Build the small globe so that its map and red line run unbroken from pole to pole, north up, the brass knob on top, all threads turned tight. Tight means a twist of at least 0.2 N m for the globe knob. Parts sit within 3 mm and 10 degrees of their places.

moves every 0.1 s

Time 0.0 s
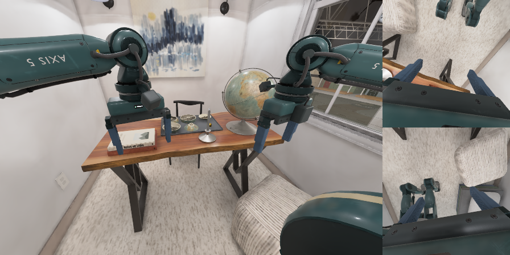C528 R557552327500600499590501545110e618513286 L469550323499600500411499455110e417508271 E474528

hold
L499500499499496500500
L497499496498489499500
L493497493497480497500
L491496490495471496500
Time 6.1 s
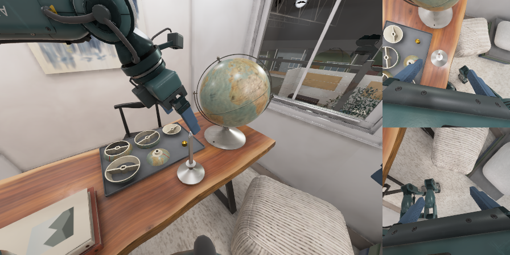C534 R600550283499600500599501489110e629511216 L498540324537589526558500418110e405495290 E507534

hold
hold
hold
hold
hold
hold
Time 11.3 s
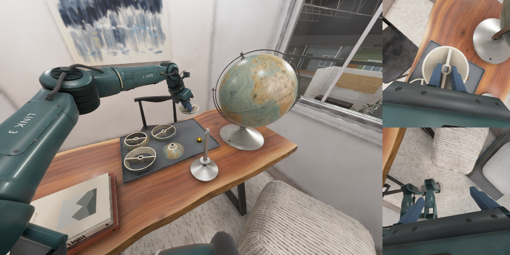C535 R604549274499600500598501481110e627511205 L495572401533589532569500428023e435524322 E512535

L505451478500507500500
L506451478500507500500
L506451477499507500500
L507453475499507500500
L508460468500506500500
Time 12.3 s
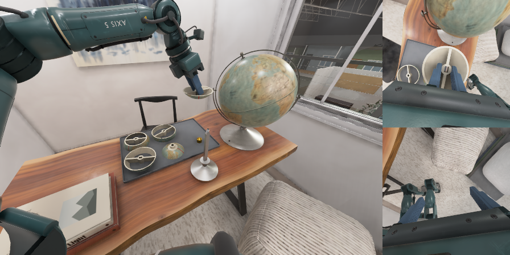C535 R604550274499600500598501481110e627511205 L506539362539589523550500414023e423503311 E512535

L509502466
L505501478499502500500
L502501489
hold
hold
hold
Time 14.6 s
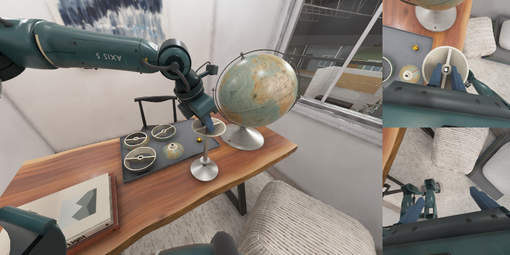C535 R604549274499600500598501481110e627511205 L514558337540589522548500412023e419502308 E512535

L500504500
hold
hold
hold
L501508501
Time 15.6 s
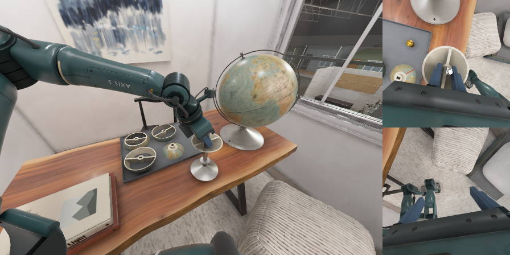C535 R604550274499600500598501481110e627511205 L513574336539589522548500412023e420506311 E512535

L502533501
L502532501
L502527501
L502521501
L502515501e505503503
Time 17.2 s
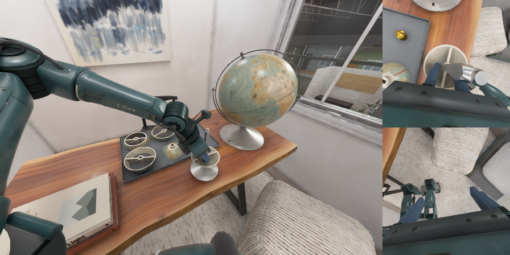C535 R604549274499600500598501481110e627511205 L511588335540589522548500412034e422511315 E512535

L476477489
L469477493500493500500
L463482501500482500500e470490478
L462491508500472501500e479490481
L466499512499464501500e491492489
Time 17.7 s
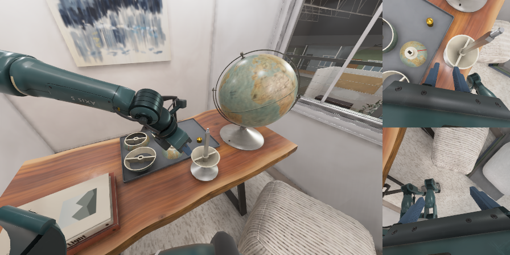C535 R604549274499600500598501481110e627511205 L493579335531589533573500432034e406507304 E512535

L470504512499459500500e502490495
L472507511500458500500e506496502
L474508510500458500500e508505508
L476509508499458500500
L476509507499457500500
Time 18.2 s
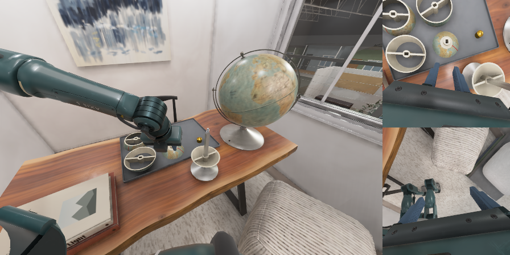C535 R604549274499600500598501481110e627511205 L478583340498589545600499505034e409506306 E512535

L477508506500457500500
L477509505500458500500e517498508
L477509505499458500500e515499507
L477509504499458500500e510506509
L477509503499458500500e503516510
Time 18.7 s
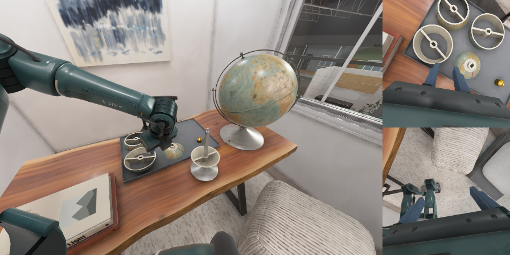C535 R604549274499600500598501481110e627511205 L465588342467590529565500576034e416507310 E512535

L477509504500458500500e499517508
L476510504500458500500e498512505
L475511504500459500500
L474512505500462500500
L477511505500472500500
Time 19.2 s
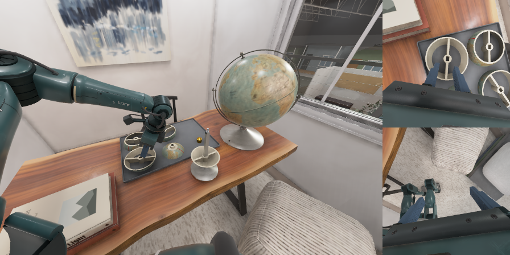C535 R604549274499600500598501481110e627511205 L451594344456590498494500600034e415515313 E512535

L481508505500485500500
L488505504500494500500
L495502502
hold
L500500500
hold
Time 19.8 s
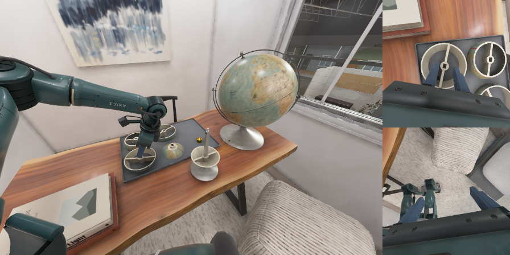C535 R604549274499600500598501481110e627511205 L447596345457590494485500599034e412517313 E512535

hold
L499506499e497507501
L497513498e494514502
L497516498
L499516499500501499500
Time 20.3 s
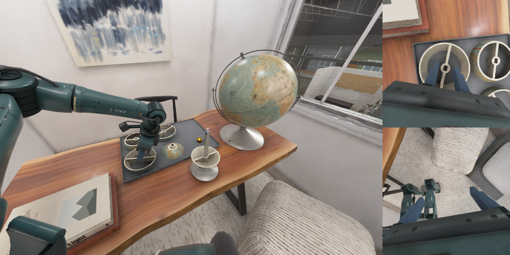C535 R604549274499600500598501481110e627511205 L446601345457590494486500599034e410521313 E512535

L500514499
L500512499
L500507500
hold
hold
L500500500500500500466
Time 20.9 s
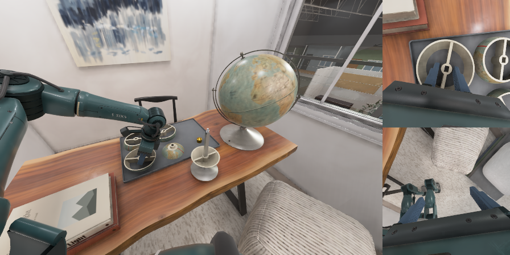C535 R604550274499600500598501481110e627511205 L446606345457590494487500599034e411523314 E512535

hold
hold
hold
L500498500
L500490500
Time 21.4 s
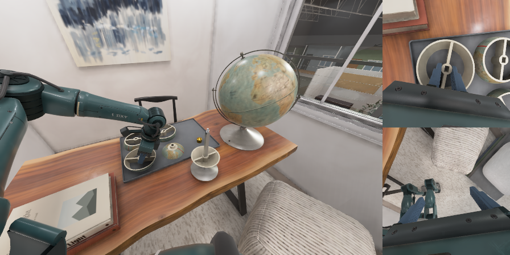C535 R604550274499600500598501481110e627511205 L446605345457590494487500599023e411523314 E512535

L501479500500502500500
L503467500500510500500
L508459500500521501500
L517457498500533501500
L526458497500542500500
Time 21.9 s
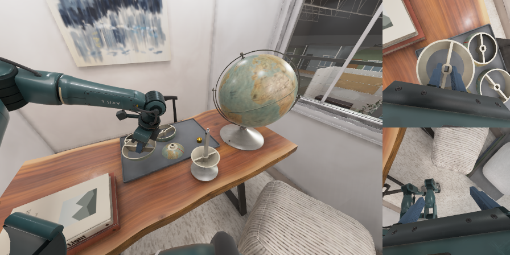C535 R604550274499600500598501481110e627511205 L450587344457590508518500598023e409515310 E512535

L529460496500546500500e499479489
L530463496500548500500e496482488
L530466495500549500500e492487487
L530467495500549500500
L531467494500549500500
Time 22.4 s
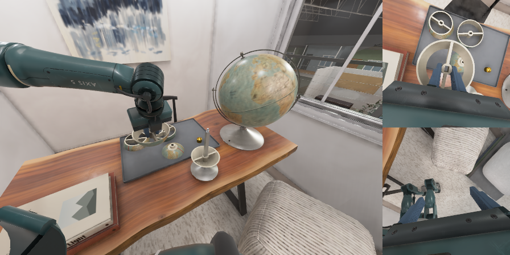C535 R604549274499600500598501481110e627511205 L467567342480590539589500546023e405506304 E512535

L532469493499549500500
L535472491499549500500e493500494
L539476489500549500500e498499498
L545483486500549500500e505502506
L549490484500548499500e513505513
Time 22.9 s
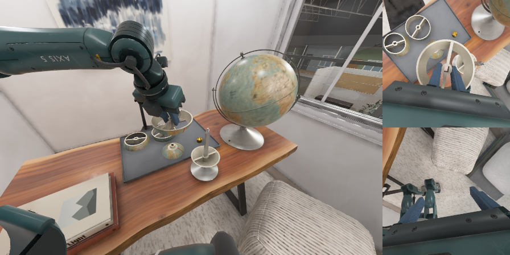C535 R604549274499600500598501481110e627511205 L488552337519591538589500455023e404506302 E512535

L549497483500543499500e519504516
L546500483500537499500e524503517
L535502487500525500500
L523502492500514500500
L511500496500507499500
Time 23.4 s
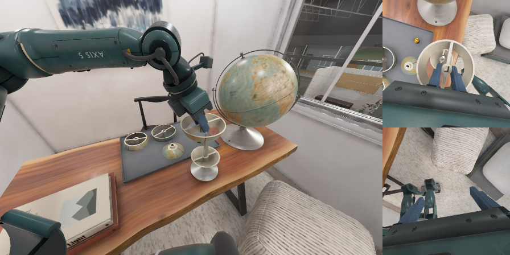C535 R604550274499600500598501481110e627511205 L509552330537591521550500413023e415508310 E512535

L503500499
L500500500500500500500
hold
hold
hold
hold
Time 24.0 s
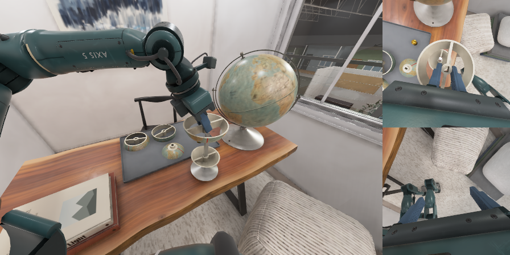C535 R604549274499600500598501481110e627511205 L510552330538590520548499412023e415508310 E512535

L502502506
L505503512
L507505515
L507505515
L504508509
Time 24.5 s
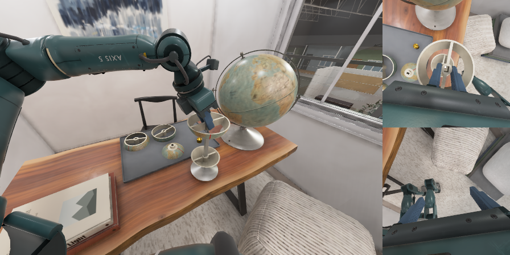C535 R604550274499600500598501481110e627511205 L513554336538590520548500412023e418510313 E512535

L501510503
L500509500
L500507500
L500506500
L499505500
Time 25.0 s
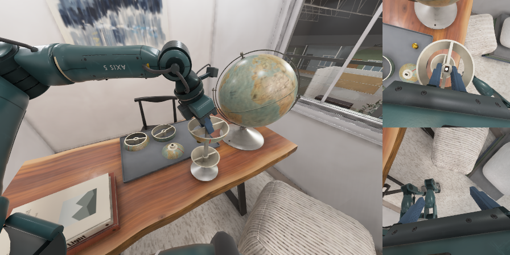C535 R604550274499600500598501481110e627511205 L513559336538590520548500412023e418512314 E512535

hold
L500501500
hold
hold
L500508500
L500518500
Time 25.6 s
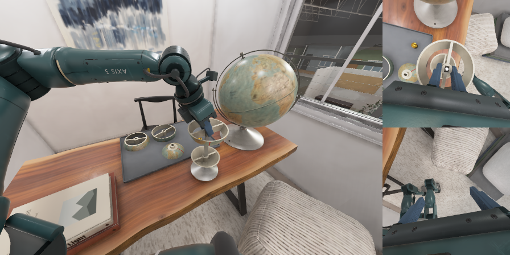C535 R604549274499600500598501481110e627511205 L513562336538590520548500412023e418513314 E512535

L500527500
L500531500e499511504
L500533500e500510504
L500533500e501510504
L500529500
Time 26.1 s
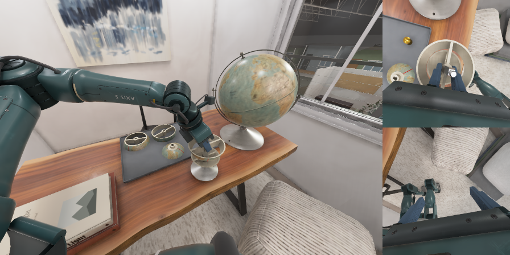C535 R604549274499600500598501481110e627511205 L513579336538590520548500412023e418518316 E512535

L500524500
L500517500
L500511500
hold
L500502500500500500500
hold
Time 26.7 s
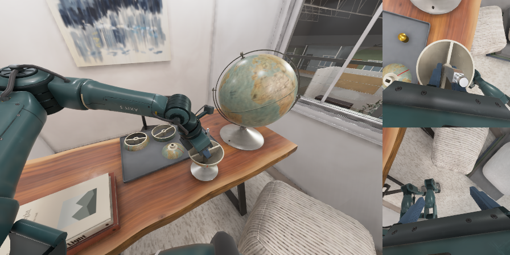C535 R604549274499600500598501481110e627511205 L513586336538590521548500412023e419522318 E512535

hold
L500502501500500500511
hold
L500502500
hold
L496496498
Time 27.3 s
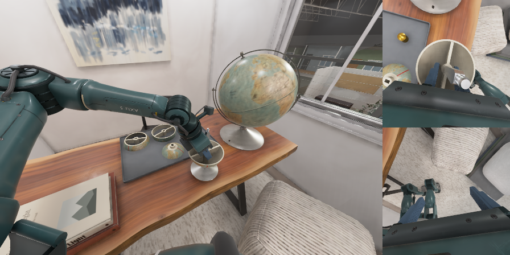C535 R604549274499600500598501481110e627511205 L513586336538590521548500412034e419522318 E512535

L490490496
L482482493
L475475492
L470476503499493501500
L469485522498480502500
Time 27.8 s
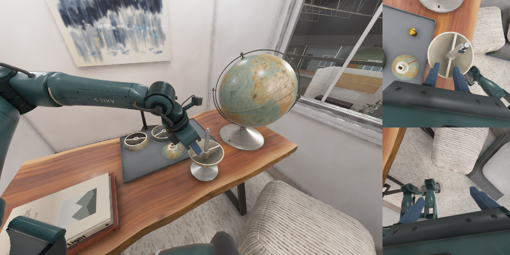C535 R604549274499600500598501481110e627511205 L502576334537590522552500414034e408519312 E512535

L472495534497468503500e497489494
L475504535496460504500e509489501
L479508531495457504500e515492506
L481510528494456503500
L482509525494456502500
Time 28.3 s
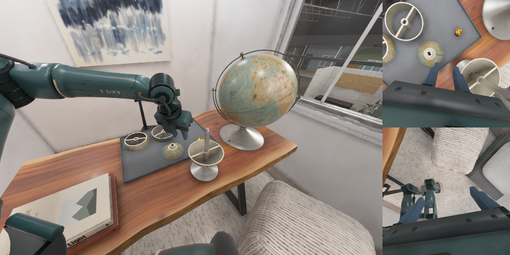C535 R604550274499600500598501481110e627511205 L488578351510594532596499471034e412516312 E512535

L483510523494456501500
L484510521494457500500
L485510520494456499500e517501507
L486509520495456498500e517501507
L487508519495456497500
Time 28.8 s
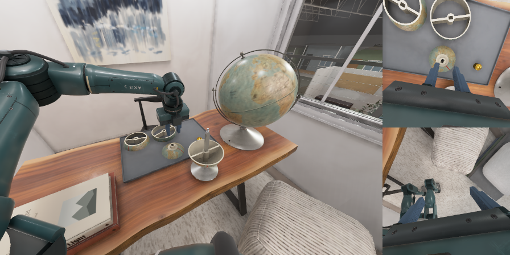C535 R604549274499600500598501481110e627511205 L479583363489597519585499553034e421516317 E512535

L487509519495457496500
L487509520496457496500
L487509521497456495500
L488510522498456495500
L488511524499457494500
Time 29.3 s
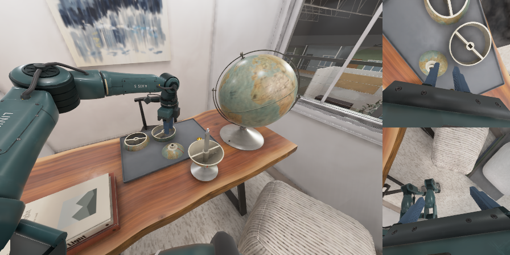C535 R604550274499600500598501481110e627511205 L472588374489599502517500599034e426522320 E512535

L486511526500457494500
L485511528501458494500
L485512531502460495500
L485511528502470497500
L488509521501484498500
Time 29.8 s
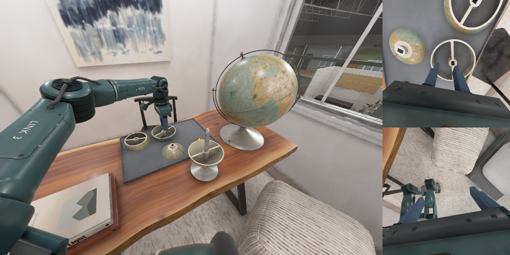C535 R604550274499600500598501481110e627511205 L463595389499600499446500584034e431530323 E512535

L492505514501493499500
L497502506
hold
hold
hold
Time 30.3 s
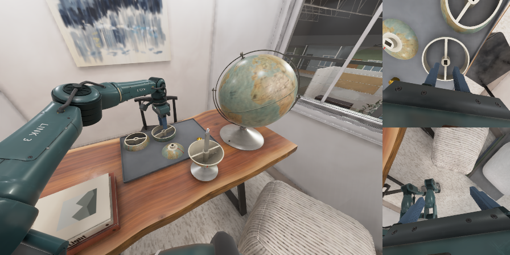C535 R604550274499600500598501481110e627511205 L461596393500600500441500580034e433532324 E512535

hold
L500506499
L499512498500501500500
L499515498
L500515498
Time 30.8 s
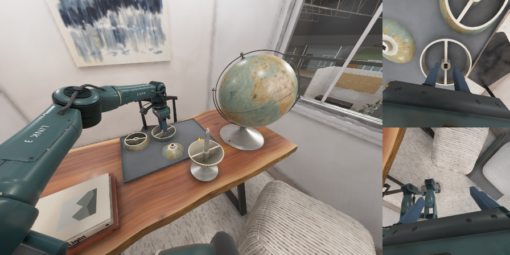C535 R604550274499600500598501481110e627511205 L461601392500600500441500581034e432534324 E512535

L500514499
L499511500
L500505500
hold
hold
hold
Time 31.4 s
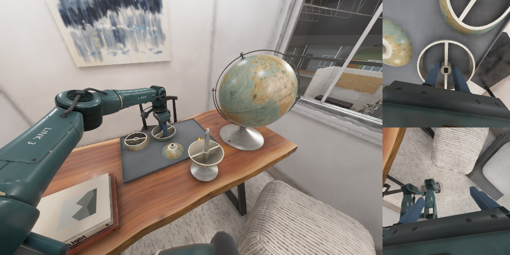C535 R604550274499600500598501481110e627511205 L461605392500600500441500581034e432536324 E512535

L500500500500500500466
hold
hold
hold
hold
hold
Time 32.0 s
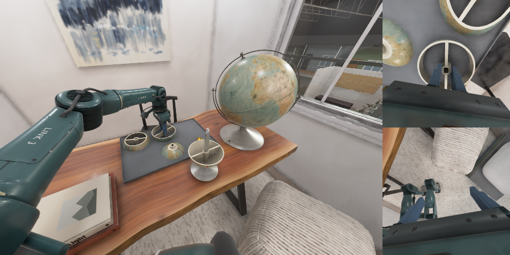C535 R604550274499600500598501481110e627511205 L461605392500600500441500581022e432536324 E512535

L500495500
L500486500
L501474499500506500500
L504463495500516500500
L510460487500527500500
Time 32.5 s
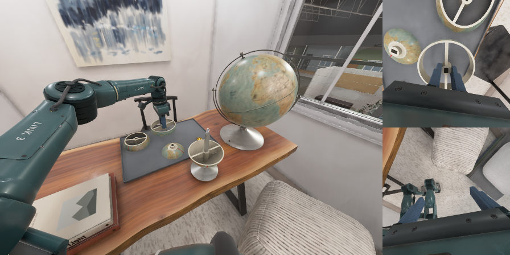C535 R604550274499600500598501481110e627511205 L462592390500600500456500590022e431531323 E512535

L517463477500537500500e488474492
L521467472500544500500
L522470471500547500500
L522472472500548500500
L520474473500548500500
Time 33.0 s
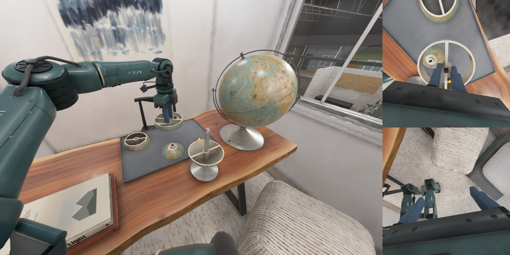C535 R604550274499600500598501481110e627511205 L474575376500600500540500592022e425520319 E512535

L519475474500548500500
L519476475500548500500
L519476476500548500500
L519476476500548500500e503489496
L519477476500548500500e505489497
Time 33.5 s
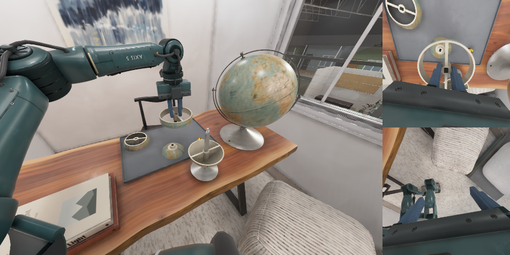C535 R604549274499600500598501481110e627511205 L485561362500600500597500524022e425514317 E512535

L519477475500548500500e506492498
L520479474500548500500e507493499
L522482471500548500500e509494500
L525486467500548500500e510495500
L528491464500548500500e513497501
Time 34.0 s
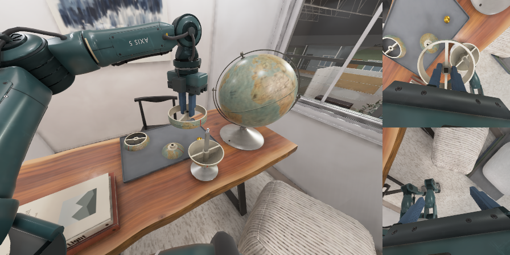C535 R604549274499600500598501481110e627511205 L498551346500600501577501436022e429510317 E512535

L529496463500545500500e516499503
L528500463499539500500e517500503
L524501468499530500500
L518501478500519499500
L510501488500510499500
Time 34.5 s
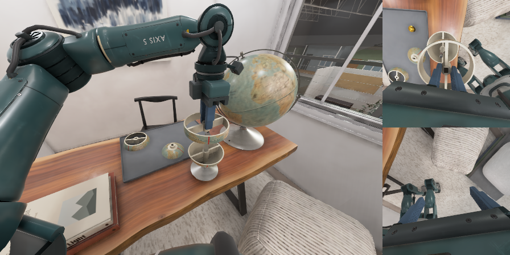C535 R604549274499600500598501481110e627511205 L511551330500600501530500405022e438509318 E512535

L504501495
L501500499
hold
hold
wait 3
L501502506
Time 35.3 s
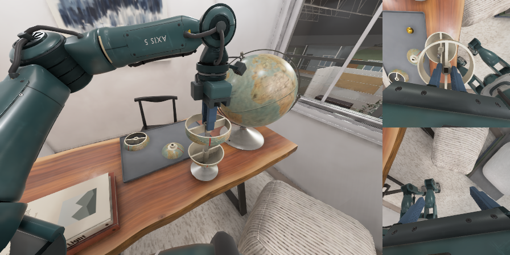C535 R604549274499600500598501481110e627511205 L512551330501600500529500404022e438509318 E512535

L502503512
L503504515
L503504515
L502507509
L501511503
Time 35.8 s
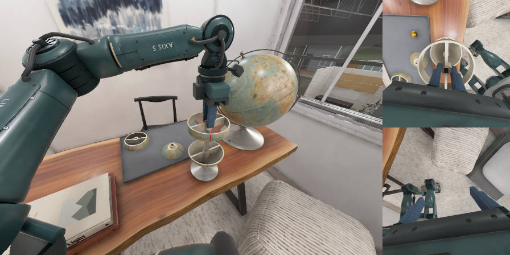C535 R604549274499600500598501481110e627511205 L513554336500600500529500404022e441512319 E512535

L500510500
L500508500
L500506500
L500504500
L500502500
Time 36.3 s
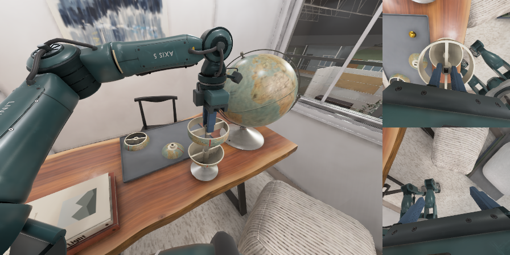C535 R604549274499600500598501481110e627511205 L513558336500600500529500404022e440514320 E512535

hold
hold
hold
L500509500
L500519500
L500528500
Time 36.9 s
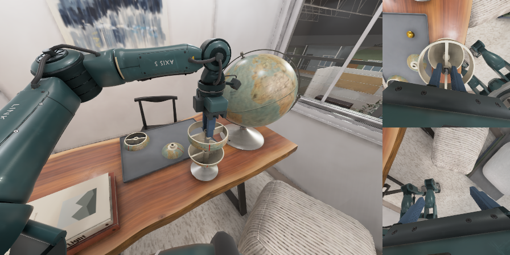C535 R604549274499600500598501481110e627511205 L513564336500600500529500404022e440516321 E512535

L500532500
L500531500
L500526500
L500518500
L500511500
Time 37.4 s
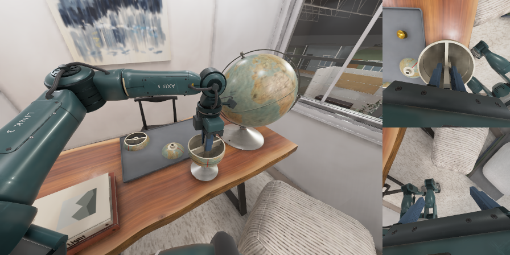C535 R604549274499600500598501481110e627511205 L513578336500600500529500404022e439523323 E512535

L500505500
hold
hold
L500502500499500500512
hold
hold
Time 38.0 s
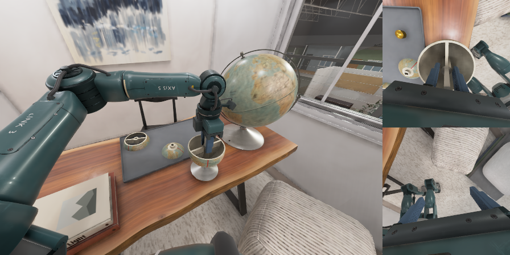C535 R604549274499600500598501481110e627511205 L513579336500600500529500404034e439523323 E512535

hold
L500495500
L500485500e500488497
L500473500e502483496
L500464500
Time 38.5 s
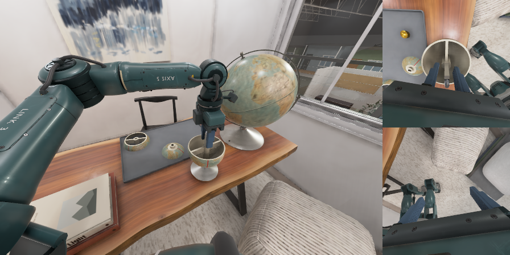C535 R604550274499600500598501481110e627511205 L513570336500600500529500404034e439520322 E512535

L497460502
L492458504500500501500
L480469510
L465490518501501500500
L456508523
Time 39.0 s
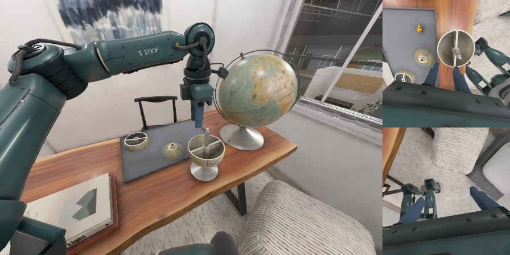C535 R604550274499600500598501481110e627511205 L501556342500600501528500404034e433514319 E512535

L455519523
L457523522500501500500
L457524522
L457525522500501501500
L457525522e474512491
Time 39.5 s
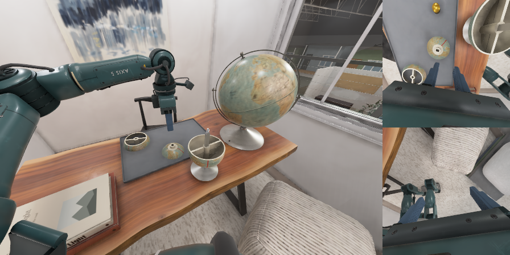C535 R604549274499600500598501481110e627511205 L477569353500600500526500404034e414523316 E512535

L458524522500501500500
L458523522
L457524522500501500500
L458524522
L458525522
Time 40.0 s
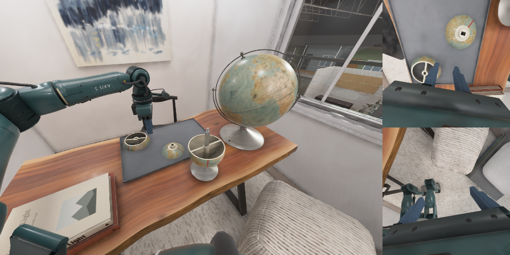C535 R604549274499600500598501481110e627511205 L453582365500600500525499403034e403530311 E512535

L458524522501501500500
L458523521
L461522520
L468519516500501501500
L477513512
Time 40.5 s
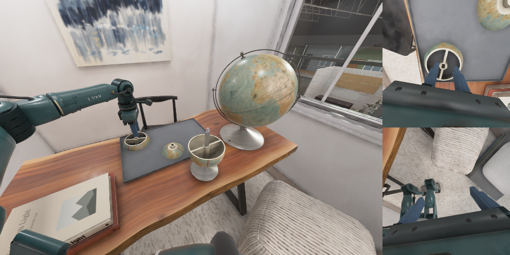C535 R604549274499600500598501481110e627511205 L432594375500600500523500403034e398536308 E512535

L487507507e500500500
L495503503e501497501
hold
hold
hold
hold
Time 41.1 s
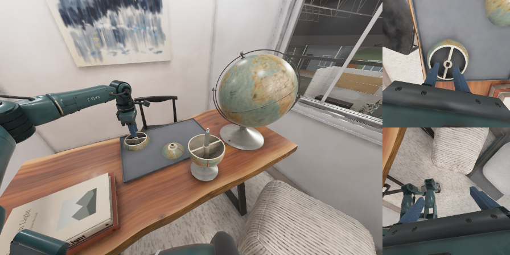C535 R604549274499600500598501481110e627511205 L430596376499600500523500403034e398536308 E512535

L500507498
L500514496500500499500
L500517496
L500517498
L500516499
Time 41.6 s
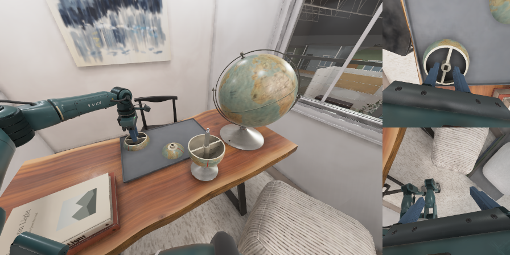C535 R604549274499600500598501481110e627511205 L430602375500600500523500403034e397539308 E512535

L500513500
L500507500
hold
hold
L500500500500500500466
